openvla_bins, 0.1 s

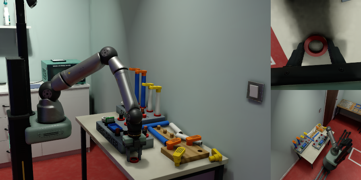R -7 346 1404, -2 97 22, 94 -6 33, 49. Base. Camera 662, 2 -98 -22

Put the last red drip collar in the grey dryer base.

128 116 125 128 126 128 106 128 128 128
